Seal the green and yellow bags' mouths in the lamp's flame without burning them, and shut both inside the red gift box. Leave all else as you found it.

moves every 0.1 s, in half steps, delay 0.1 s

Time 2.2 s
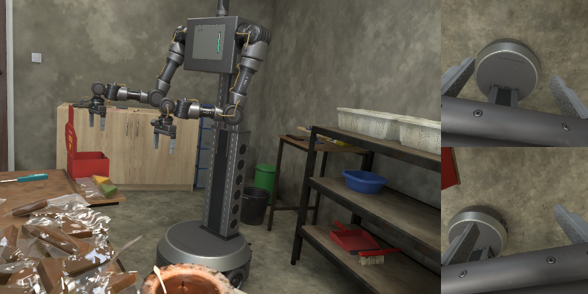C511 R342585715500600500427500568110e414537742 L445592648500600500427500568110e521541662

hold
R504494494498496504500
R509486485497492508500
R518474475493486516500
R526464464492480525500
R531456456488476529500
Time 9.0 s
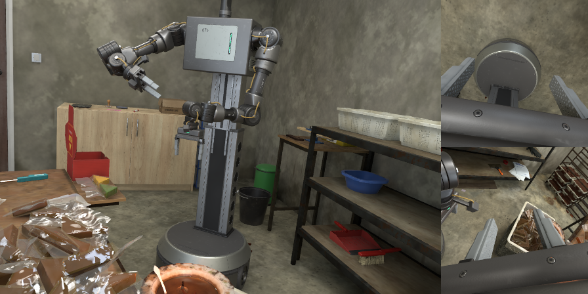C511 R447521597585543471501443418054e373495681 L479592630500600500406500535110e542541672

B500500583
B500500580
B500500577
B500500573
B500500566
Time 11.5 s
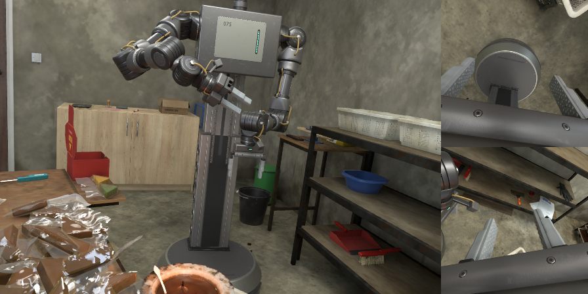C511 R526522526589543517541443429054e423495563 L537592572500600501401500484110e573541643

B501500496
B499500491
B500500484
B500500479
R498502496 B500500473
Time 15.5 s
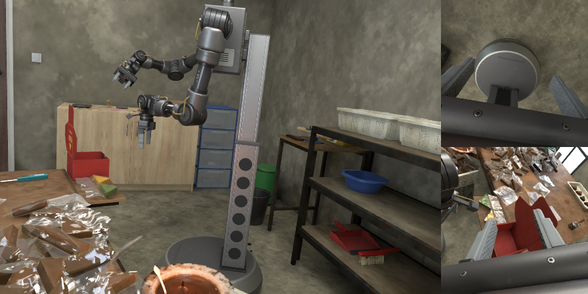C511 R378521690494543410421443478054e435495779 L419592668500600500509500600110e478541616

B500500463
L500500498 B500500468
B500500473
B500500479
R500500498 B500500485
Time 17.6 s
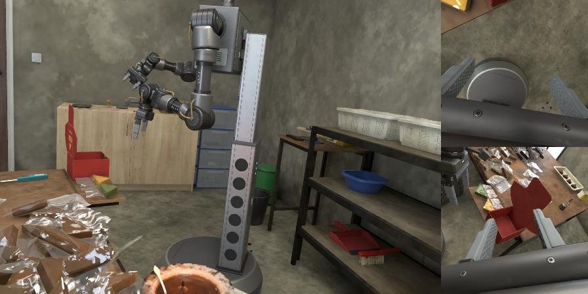C511 R383521709481543412418443489054e454495791 L413576653480597516509485599110e488543605

L480520381493492492500
L480526383489494491500
L482532381489496489500
L482532383489496489500
L482532381489496487500
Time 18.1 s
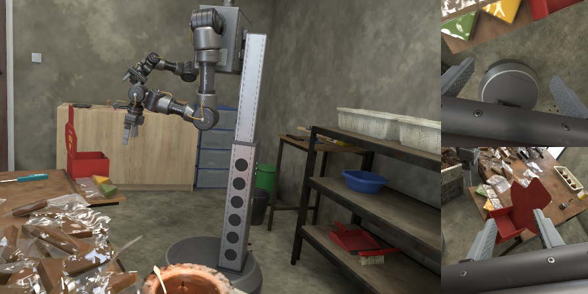C511 R383521709481543412418443489054e454495791 L408580625484598510503490599110e492543610

L482530383489496487500
L482528387489496489500
L485528397491496489500
L486522417491496491500
L492514442494498494500
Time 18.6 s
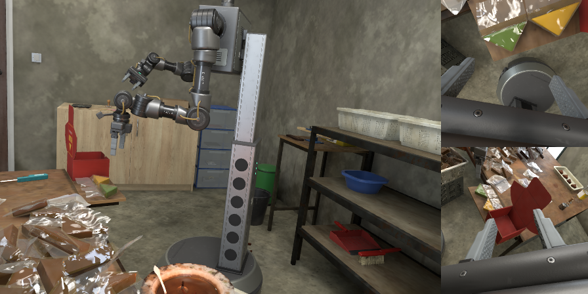C511 R383521709481543412418443489054e454495791 L404587597494600502499498600110e483543606

L496506468
hold
hold
hold
hold
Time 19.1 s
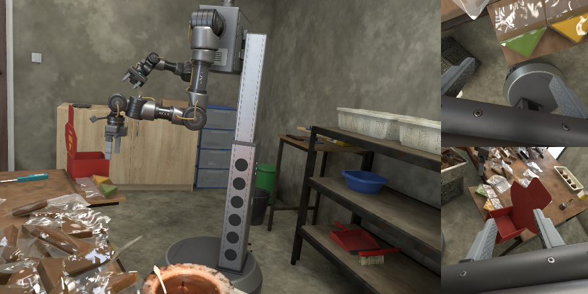C511 R383521709481543412418443489054e454495791 L403589589496600500498500600110e481543604

R500504500 L500504500
R500516500e500516500 L500516500e498516498
R500532500e500534500 L500532500e498534498
R500548500e500548500 L500548502e498548498
R500558500e502552498 L500558500e500550502
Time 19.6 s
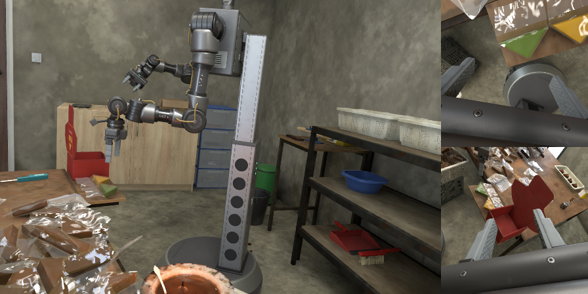C511 R383526709481543412418443489054e454498791 L403593589496600500498500600110e481546603

R500558500e502552498 L500558500e500548502
R500552500e500550498 L500552500e500546502
R500544500e500544500 L500544500e498546500
R500544500e500546500 L500544500e498546500
R500544500e500544502 L500544500e500546500
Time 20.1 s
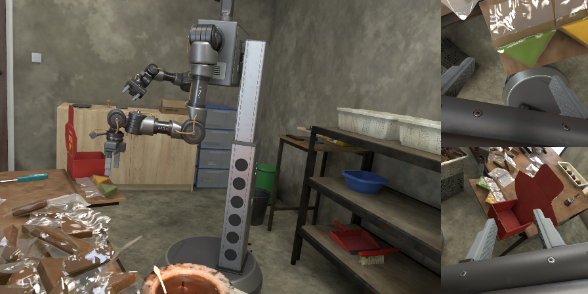C511 R383539709481543412419443489054e454510790 L403606589496600499498500600110e481557604

R500538500e500544502 L500536500e498546498
R500522500e498530502 L500522500e498536496
Le498518496
hold
L502500500
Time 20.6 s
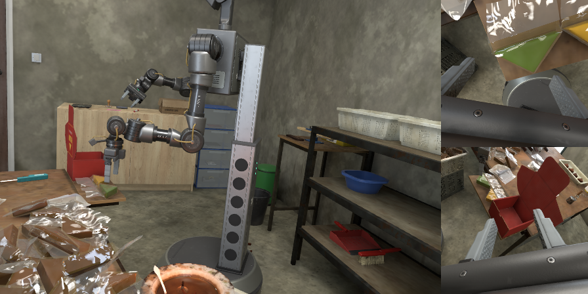C511 R383544709481543412418443489054e454518791 L402612589496600499498500600110e480566603

hold
hold
L500524500500500496500
L502546500501498492500
L502560500
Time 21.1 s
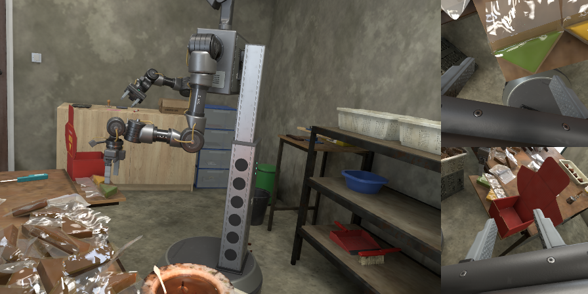C511 R383544709481543412418443489054e454518791 L403615589498600499498501600110e480566603

L500558500500500496500
L498554502
R502500500 L494546500
L488534501
L482522499
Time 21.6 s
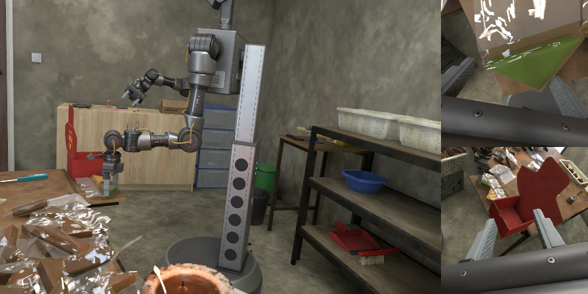C511 R383544709481543412418443489054e454518791 L402629590500600500498500600110e477566605

L486510499
hold
L500500500
L500500500500500500495
hold
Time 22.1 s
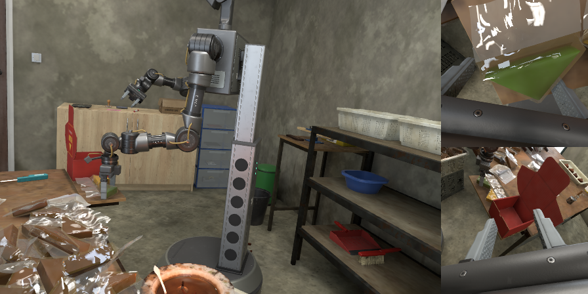C511 R383544709481543412418443489054e454518791 L400630589500600500498500600110e475566605

L500500500500500500495
L500500500500500500495
hold
L500500500500500500495
hold
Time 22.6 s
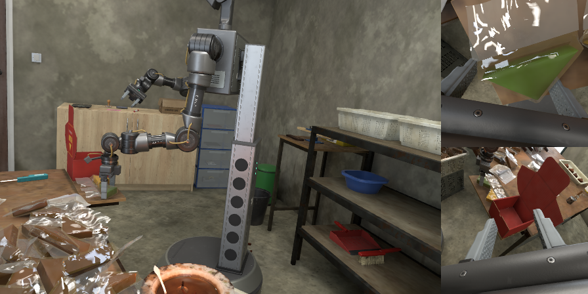C511 R383545709481543412418443489054e454518791 L400630590500600500498500600098e475566605

L500500500500500500495
hold
L502500500500500500495
hold
L502500500500500500495
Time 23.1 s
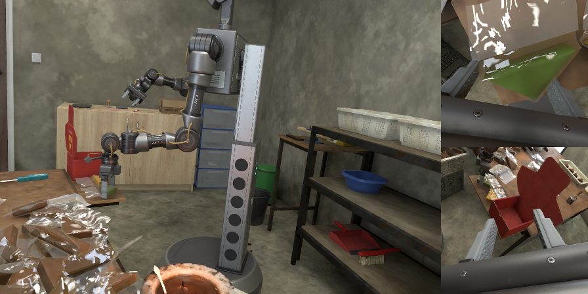C511 R383545709481543412418443489054e454518791 L400630589500600500498500600094e475566605

L500500500
L500500500500500500495
hold
L500500500500500500495
L500500500500500500504
hold
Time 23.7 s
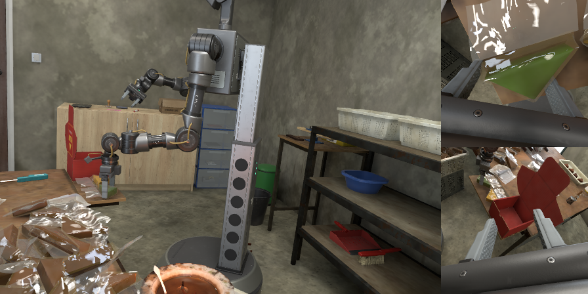C511 R383545709481543412418443489054e454518791 L400630589500600500498500600089e475566605

L500500500500500500504
hold
L500500500500500500504
hold
hold
L500500500500500500504
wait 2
L502478500
L506458500
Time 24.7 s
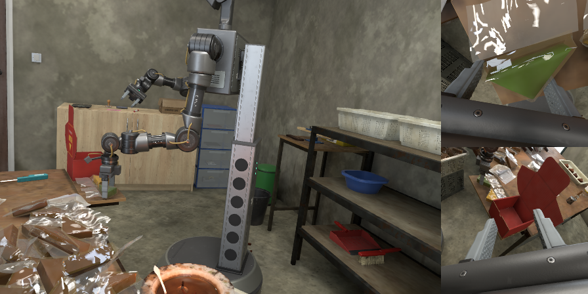C511 R383545709481543412418443489054e454518791 L400630590500600500498501600085e475566605

L513444489500496500500
L526444474500492500500
L545462447498484502500
L561482424498480502500
L570496411496476502500
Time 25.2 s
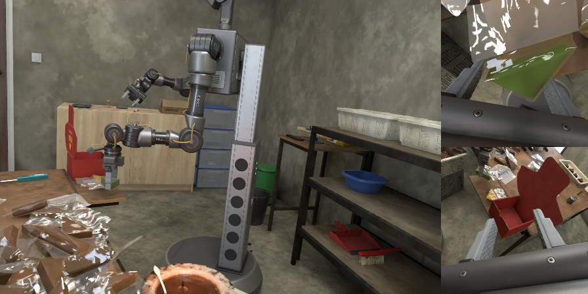C511 R383545709481543412418443489054e454518791 L406619583500600499490501600085e483566603

L572498407496476502500
L574500405496474502500
L574500405496474502500
L574500407496474502500
L574500405494476502500
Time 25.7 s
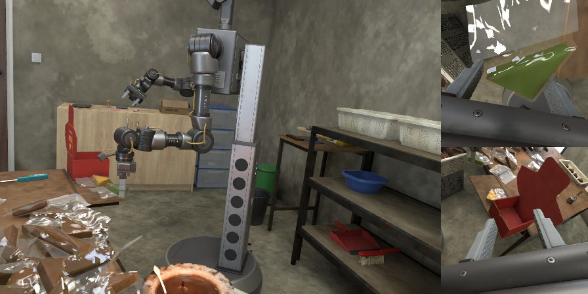C511 R383545709481543412418443489054e454518791 L422619562498600497472502596085e489566605

L572500407496476502500
L572500407496474502500
L574500405496474502500
L572502405496474502500
L570506405498476500500
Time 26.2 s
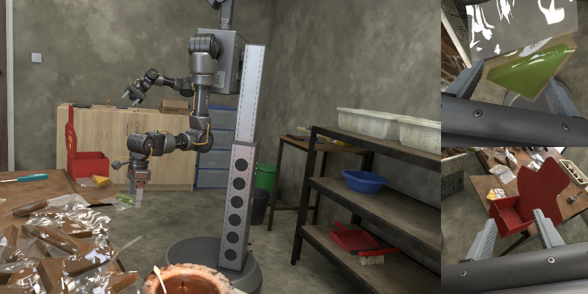C511 R383545709481543412418443489054e454518791 L440619540497600493452504588085e487566606

L568510405500476500500
L566518403504478498500
L564522404506478498500
L558526408508480497500
L551526416510482497500
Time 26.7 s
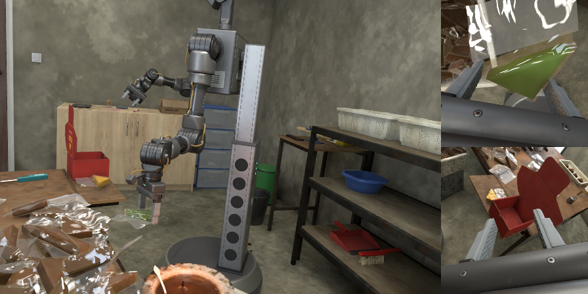C511 R383545709481543412418443489054e454518791 L457622516498600495436503577085e479565593

L541522431508486497500
L529514450506490498500
L516506477
L505500492
hold
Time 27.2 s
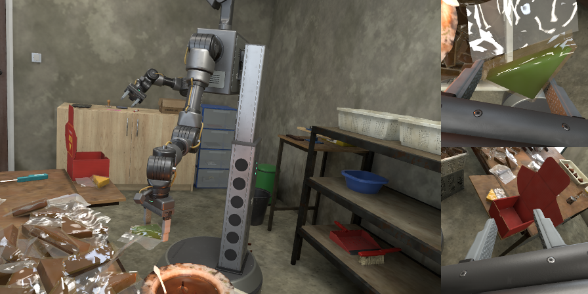C511 R383544709481544412418443489054e454518791 L466627502500600501428500570085e477562577

hold
hold
L505502488500492500500
L514504473500482500500
L523506452500472500500
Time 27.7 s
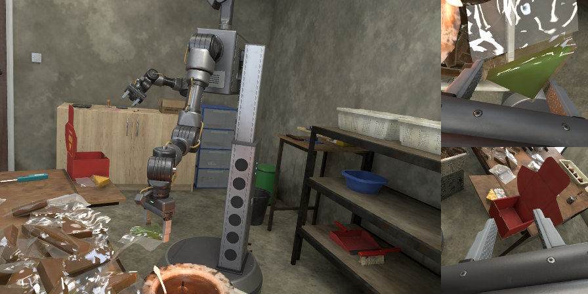C511 R383545709481543412418443489054e454518791 L466627500501600500426500567085e477561577

L528510442500466500500
L530510434500462500500
L530510438500462500500
L525506448498470500500
L518504465498478500500
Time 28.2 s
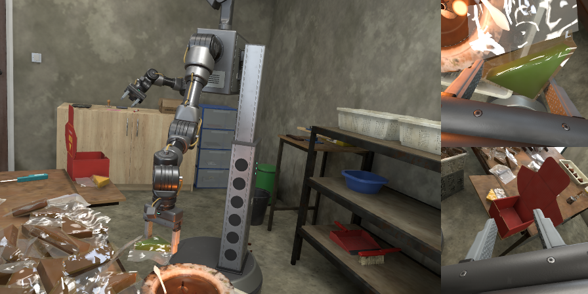C511 R383544709481543412418443489054e454518791 L473630486500600501410500543085e475555562

L511502481
hold
L502498500500500500500
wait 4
L504500498
L508500495
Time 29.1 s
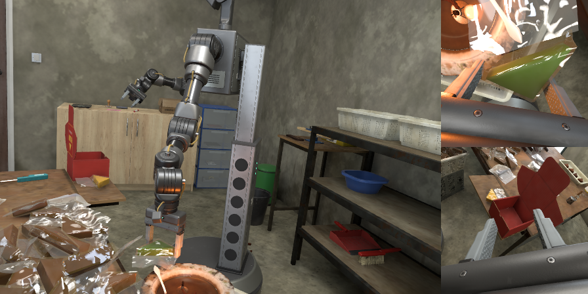C511 R383545709481543412418443489054e454518791 L475631483500600500407500537085e475551556

L512498493
L512498493
L512498495
L510498497
L512498501500502500500
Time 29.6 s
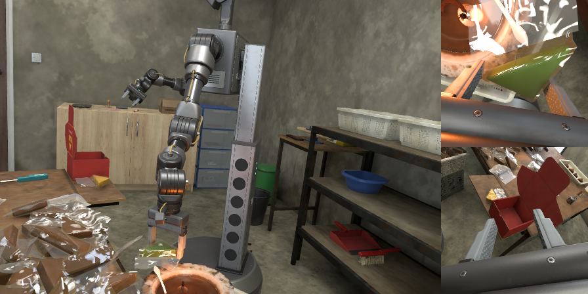C511 R383544709481543412418443489054e454518791 L477631481500600500407500537085e476550554

L512500503
L514500505500502500500
L512500503500504500500
L512498503
L512498503500504500500
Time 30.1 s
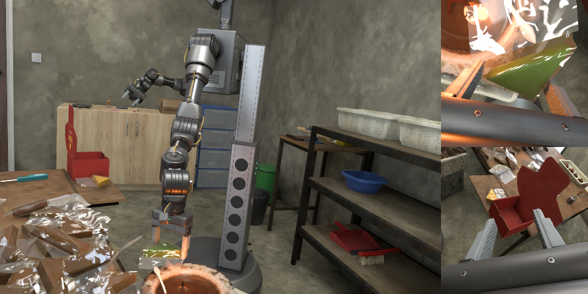C511 R383545709481543412418443489054e454518791 L480631482500600501408500539085e477551555

L514498503
L514498501500502500500
L512498501500502500500
L512500503500504500500
L512500503
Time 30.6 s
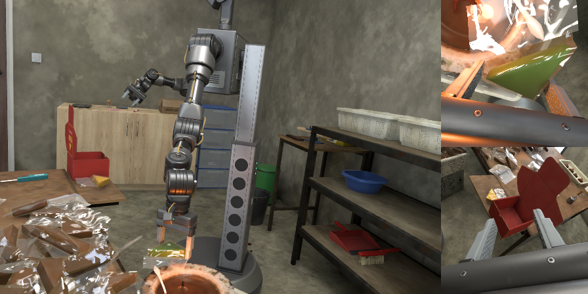C511 R383545709481543412418443489054e454518791 L483630482500600501409500541085e479551556

L512500503500504500500
L512498501
L514498503500504500500
L514498501
L514500503500504500500
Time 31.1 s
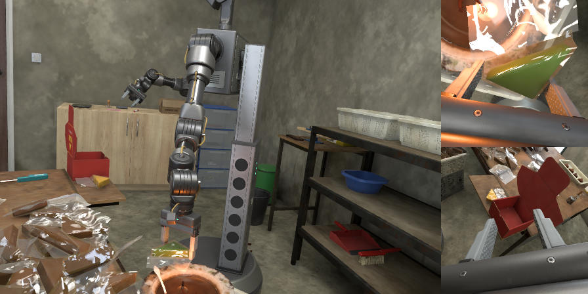C511 R383545709481543412418443489054e454518791 L486631483500600501410500544085e481552556

L512498501
L512498501500502500500
L512498501500502500500
L512500501500504500500
L512500501
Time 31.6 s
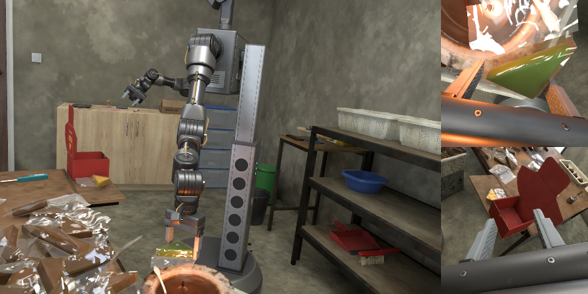C511 R383545709481543412418443489054e454518791 L489630483501600501411500546085e482552557

L512498501500504500500
L514498501
L514498501500504500500
L514500501
L512500501
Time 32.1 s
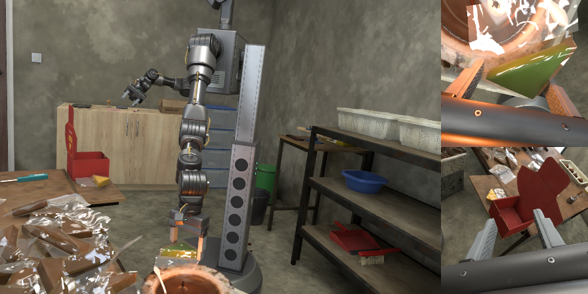C511 R383545709481543412418443489054e454518791 L492631484501600501412500548085e484552557

L512498499500502502500
L512498499500504502500
L514498499498504500500
L514500501
L512498501500502500500
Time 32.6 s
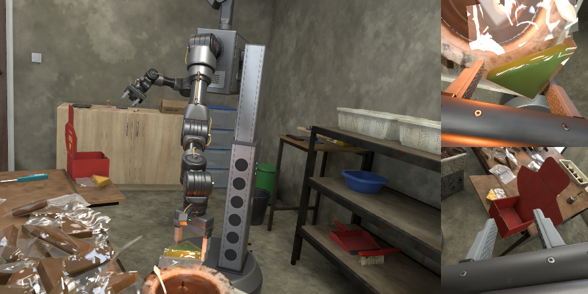C511 R383545709481543412418443489054e454518791 L495631483500600500414500550085e486552557

L512498501500504500500
L512498499500504500500
L514500499500504500500
L514500499
L514498499500502500500
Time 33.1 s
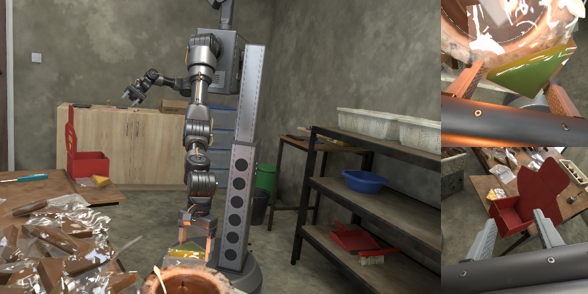C511 R383545709481543412418443489054e454518791 L498631483500600500415500553085e487552557

L512498499500502500500
L512498499500504500500
L512500499500504500500
L512498499
L514498499500502500500
